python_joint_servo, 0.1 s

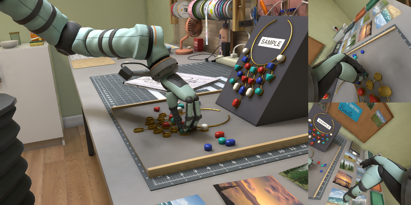R joints 124 34 -89 103 -129 93 -109, 463 55 325, 0 0 -100, 100 0 0, 81, tips 13 -10 103, 18 89 104, 3 90 105. L joints 23 52 -29 108 66 -65 23, 470 234 29, 1 0 -100, -82 57 0, 1, tips 13 -31 105, 18 -45 105, 3 -45 106. Torso joints 232. Camera 485 -395 286, -11 95 -30, 99 10 -7
right.servo_j([2.165, 0.588, -1.558, 1.804, -2.253, 1.627, -1.902])
right.gripper.move(0.081)
right.move_thumb(0.013, -0.010, 0.103)
right.move_index(0.018, 0.089, 0.104)
right.move_middle(0.003, 0.090, 0.105)
left.servo_j([0.400, 0.904, -0.500, 1.891, 1.154, -1.129, 0.396])
left.gripper.move(0.001)
left.move_thumb(0.013, -0.031, 0.105)
left.move_index(0.018, -0.045, 0.105)
left.move_middle(0.003, -0.045, 0.106)
torso.move(0.232)

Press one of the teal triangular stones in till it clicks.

right.servo_j([2.170, 0.591, -1.556, 1.808, -2.251, 1.630, -1.901])
left.servo_j([0.398, 0.910, -0.500, 1.904, 1.157, -1.136, 0.408])
left.gripper.move(0.000)
left.move_thumb(0.014, -0.039, 0.103)
left.move_index(0.018, -0.043, 0.104)
left.move_middle(0.004, -0.042, 0.104)
